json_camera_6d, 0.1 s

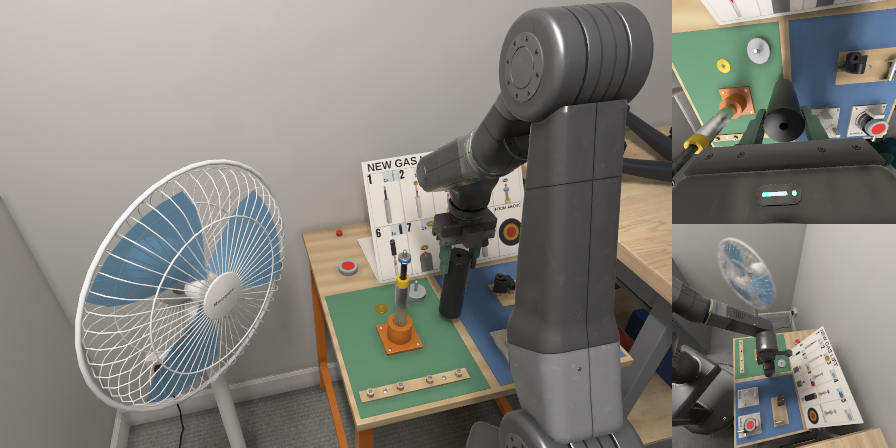R 250 82 919, 3 81 58, 97 -16 16, 50. Base. Camera 765, -3 -81 -58
{"arm": {"position": [0.250, 0.082, 0.919], "rotation": [-0.224, -0.561, 0.797, 0.974, -0.155, 0.165], "gripper": 0.050}, "base": [0.000, 0.000, 0.000]}

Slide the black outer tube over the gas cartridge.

{"arm": {"position": [0.238, 0.048, 0.889], "rotation": [-0.225, -0.565, 0.794, 0.974, -0.156, 0.165], "gripper": 0.040}, "base": [0.000, 0.000, 0.000]}
